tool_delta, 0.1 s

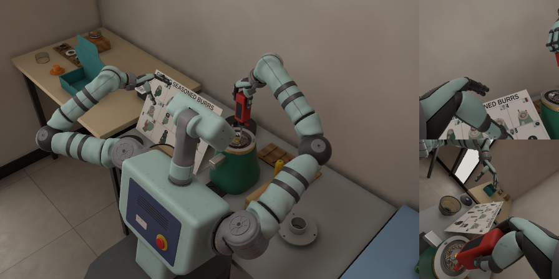R 119 793 1106, 4 100 0, -66 3 75, 36, tips 13 13 104, 16 62 105, 3 63 106. L -172 836 1227, 62 79 -4, -51 36 -78, 81, tips 13 10 103, 18 -89 104, 3 -89 105. Base. Camera 1193, 1 66 76, 100 -1 0

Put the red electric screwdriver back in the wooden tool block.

R501500499500500500485t501533489i500479494m501488496 L500500500t500500500 B500500500
